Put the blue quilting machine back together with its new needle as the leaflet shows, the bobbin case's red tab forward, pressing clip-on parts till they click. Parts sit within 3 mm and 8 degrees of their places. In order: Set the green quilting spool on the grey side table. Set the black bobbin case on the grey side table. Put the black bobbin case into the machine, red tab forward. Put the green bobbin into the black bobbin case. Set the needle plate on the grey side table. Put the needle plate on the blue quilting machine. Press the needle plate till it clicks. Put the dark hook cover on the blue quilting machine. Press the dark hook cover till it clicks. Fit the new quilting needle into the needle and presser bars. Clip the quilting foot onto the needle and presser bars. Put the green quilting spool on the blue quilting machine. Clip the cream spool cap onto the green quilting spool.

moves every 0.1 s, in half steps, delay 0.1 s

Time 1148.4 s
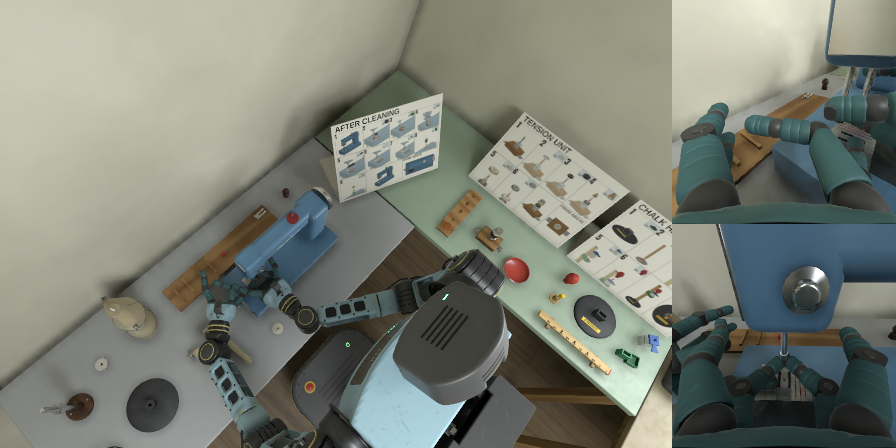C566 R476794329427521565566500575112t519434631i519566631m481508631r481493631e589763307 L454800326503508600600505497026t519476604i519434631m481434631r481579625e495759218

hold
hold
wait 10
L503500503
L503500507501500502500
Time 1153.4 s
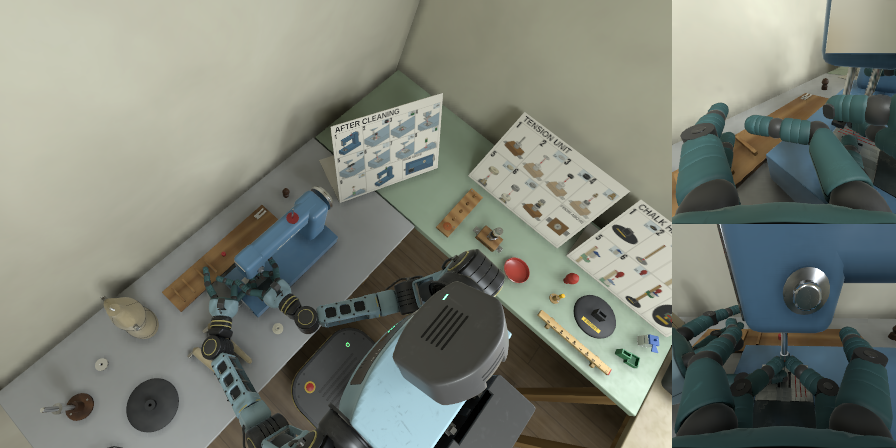C566 R476794329427521565566500575101t519449634i519566631m481508631r481493631e589763307 L456800330503509600600506497026t519476604i519434631m481434631r481575627e496760221

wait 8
Rt500498499
Rt500503500
Rt500504500
Rt500505500
Rt500504500
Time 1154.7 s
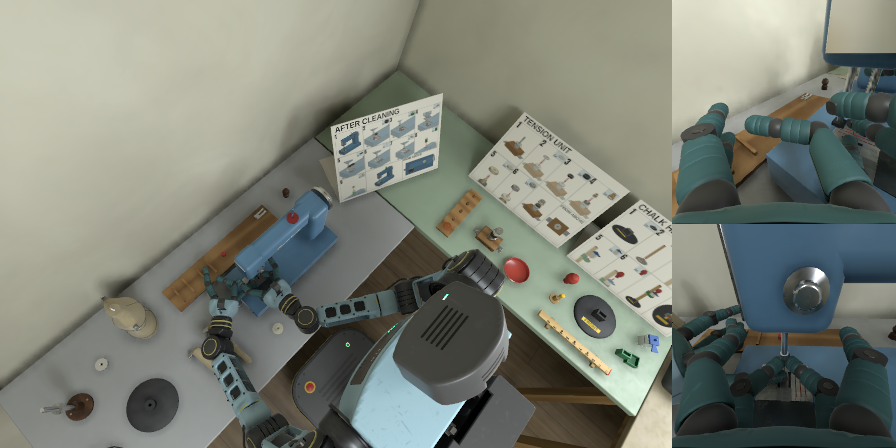C566 R476794329427521565566500575096t519454634i519566631m481508631r481493631e589763307 L456800330503509600600506497026t519476604i519434631m481434631r481575627e496760221

Rt500503500
Rt500503500
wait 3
L504500500
hold
L507500501
L508498503501500502500
L509498505
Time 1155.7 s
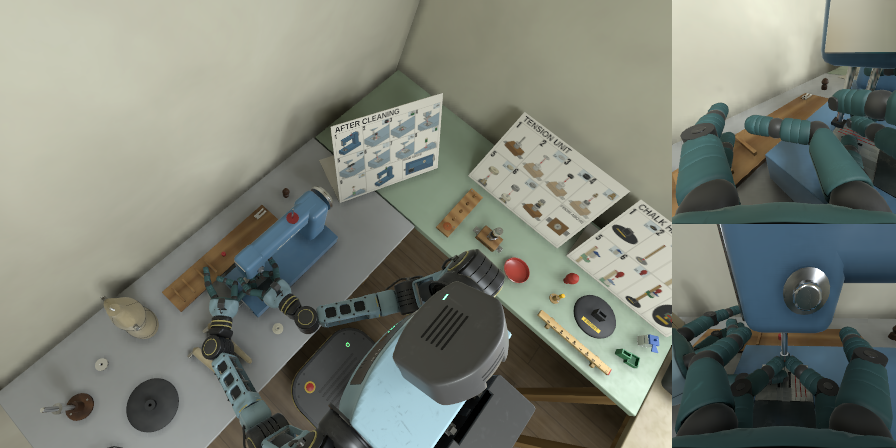C566 R476794329427521565566500575092t519458634i519566631m481508631r481493631e589763307 L456800330503509600600506497026t519476604i519434631m481434631r481575627e496760221

hold
L506500504
hold
L505498502
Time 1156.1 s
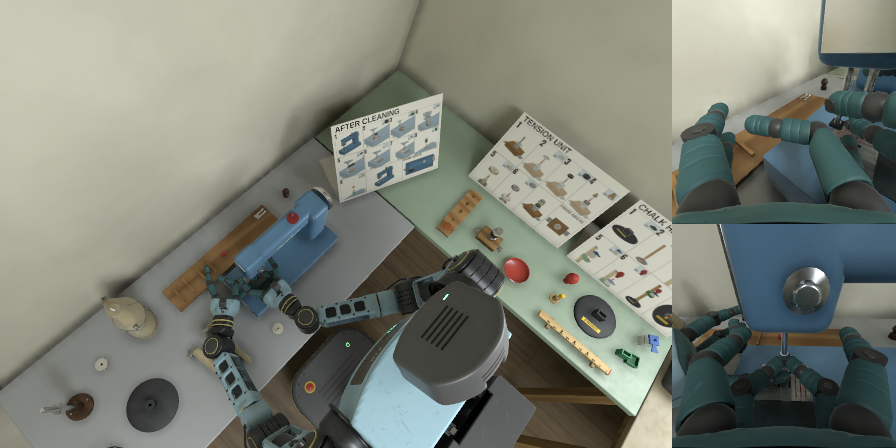C566 R476794329427521565566500575092t519458634i519566631m481508631r481493631e589763307 L457800330503508600600507497026t519476604i519434631m481434631r481575628e496760221

hold
L502498499
hold
hold
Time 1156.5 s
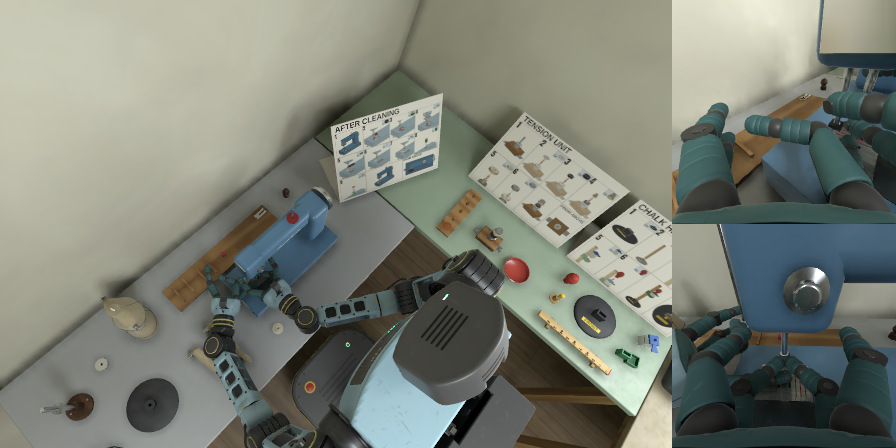C566 R476794329427521565566500575092t519458634i519566631m481508631r481493631e589763307 L457800331503509600600507497026t519476604i519434631m481434631r481575628e497760221

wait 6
L502498499500500500500
hold
L502498499499500498500
hold
L502496499
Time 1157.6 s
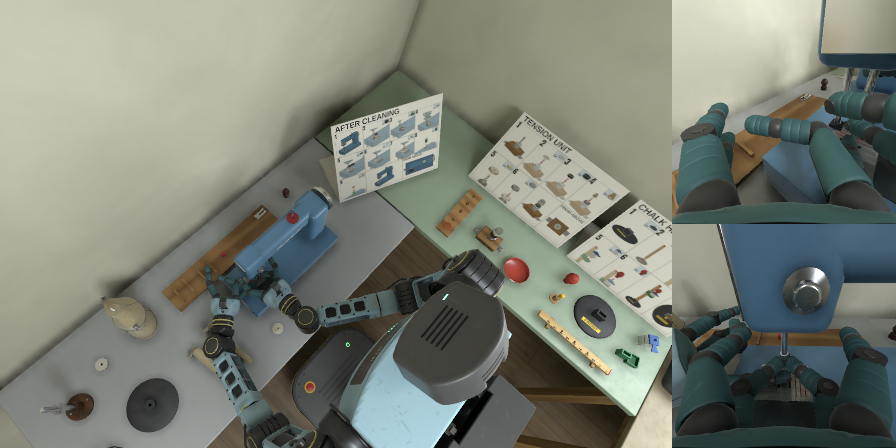C566 R476794329427521565566500575092t519458634i519566631m481508631r481493631e589763307 L457800330503509600600506497026t519476604i519434631m481434631r481575627e496760221

hold
L502496499501500497500
L502496499
hold
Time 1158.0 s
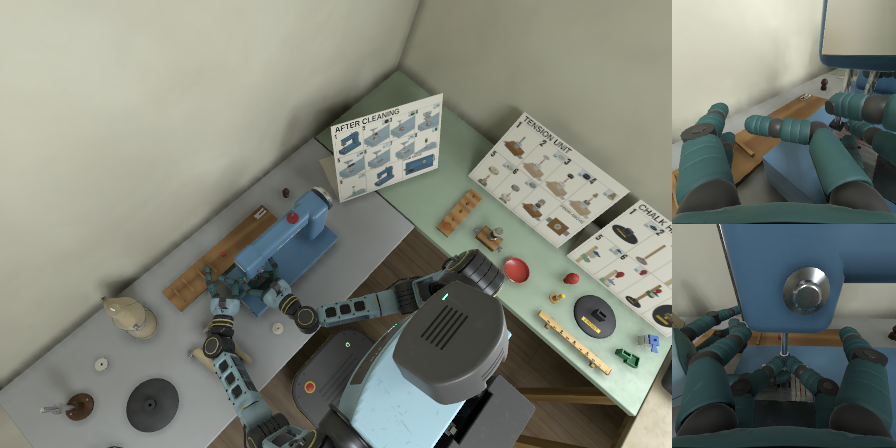C566 R476794329427521565566500575092t519458634i519566631m481508631r481493631e589763307 L457800330503509600600505497026t519476604i519434631m481434631r481575627e496760221

hold
hold
hold
hold
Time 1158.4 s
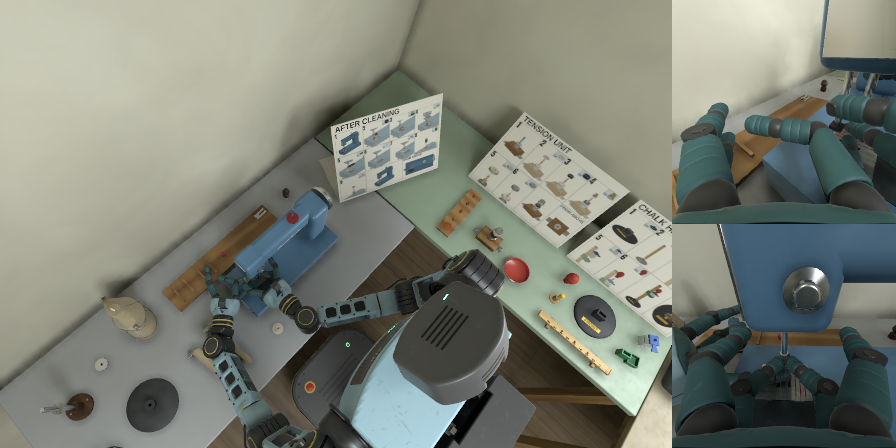C566 R476794329427521565566500575092t519458634i519566631m481508631r481493631e589763307 L457800330503508600600505497026t519476604i519434631m481434631r481575627e496760221

hold
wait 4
L504500498501500502500
hold
L504502498500500504500
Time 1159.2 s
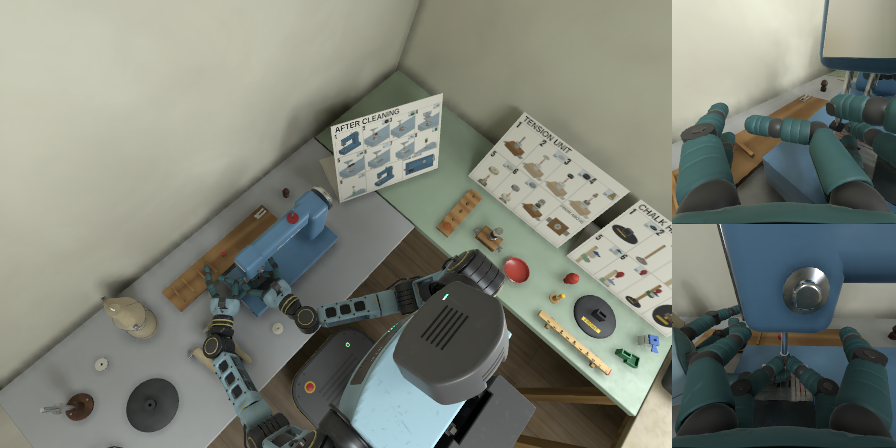C566 R476794329427521565566500575092t519458634i519566631m481508631r481493631e589763307 L457800330503508600600505497026t519476604i519434631m481434631r481575628e496760221

hold
hold
hold
hold
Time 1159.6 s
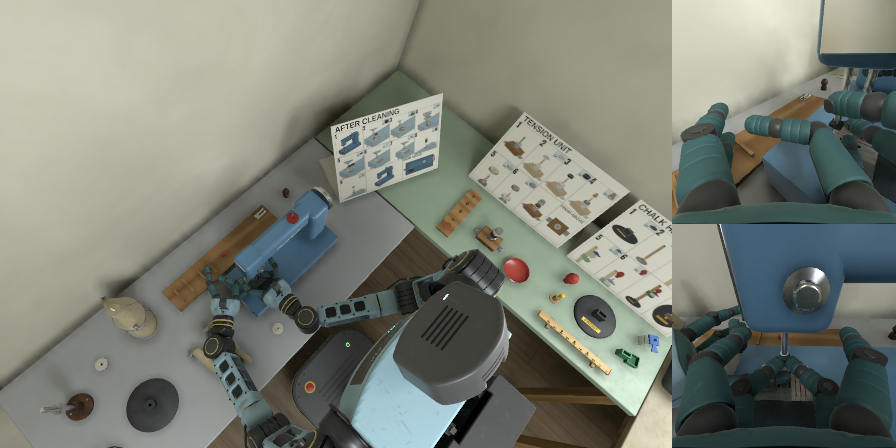C566 R476794329427521565566500575092t519458634i519566631m481508631r481493631e589763307 L457800330502508600600507497026t519476604i519434631m481434631r481575627e497760221

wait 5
L504500498
hold
hold
hold
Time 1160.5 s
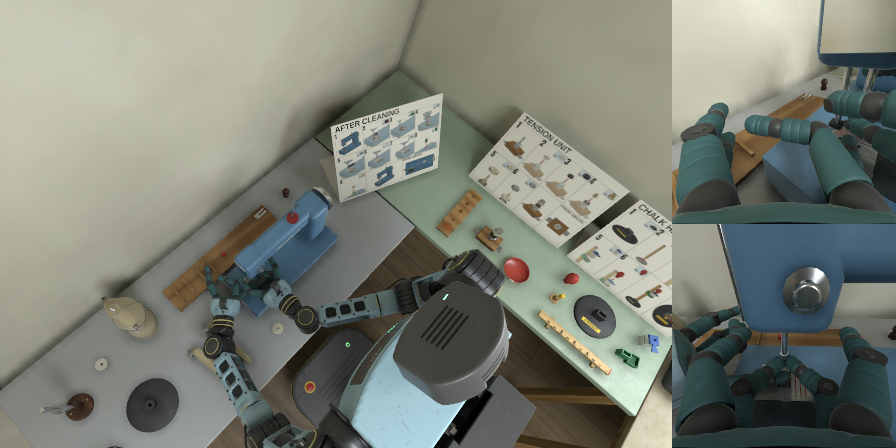C566 R476794329427521565566500575092t519458634i519566631m481508631r481493631e589763307 L457800330502508600600507497026t519476604i519434631m481434631r481575628e497760221

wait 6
Lr500501500
Lr500501500
Lr500500499
L504498498r500500499
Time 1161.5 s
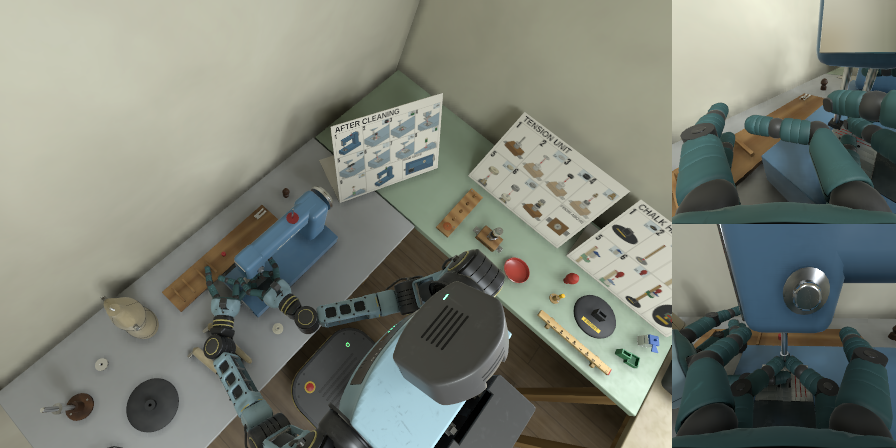C566 R476794329427521565566500575092t519458634i519566631m481508631r481493631e589763307 L457800330502508600600506497026t519476604i519434631m481434631r481575628e497760221

hold
L504498498
Lr500501500
hold
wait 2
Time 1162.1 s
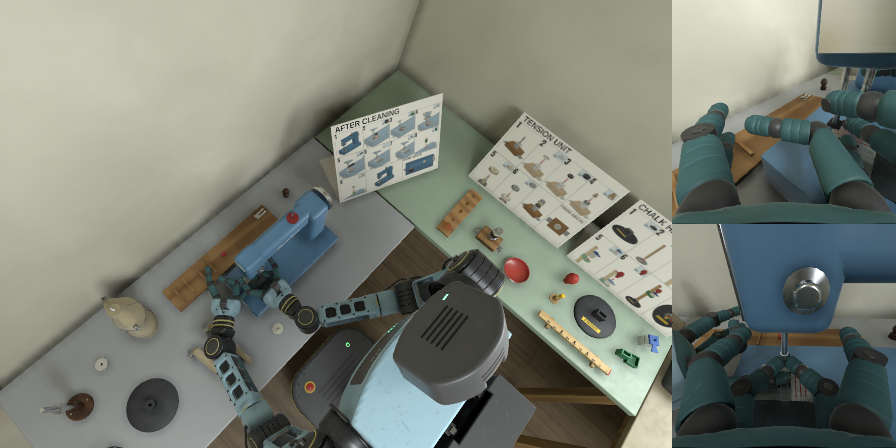C566 R476794329427521565566500575092t519458634i519566631m481508631r481493631e589763307 L457800330502508600600507497026t519476604i519434631m481434631r481574628e497760221

L502498499500500500500
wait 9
R504498498
R506498498 L504500498
hold
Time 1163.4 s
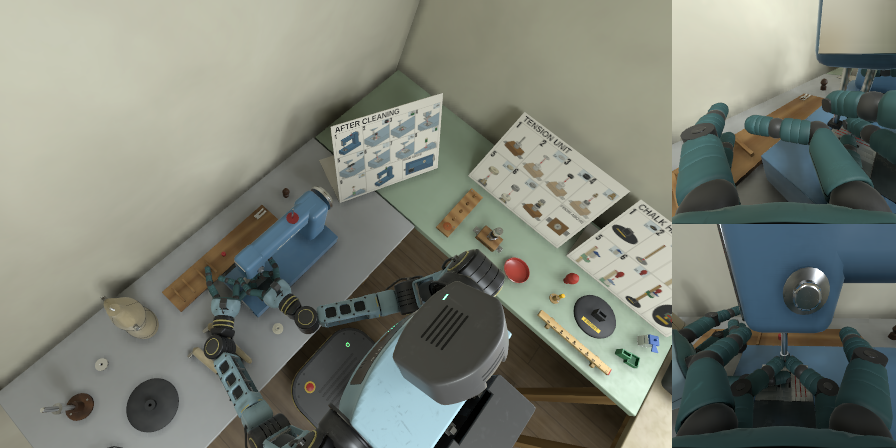C566 R476794329427521565566500575092t519458634i519566631m481508631r481493631e589763307 L457800330502508600600507497026t519476604i519434631m481434631r481574628e497760221

hold
hold
R500500500
Lr500501500
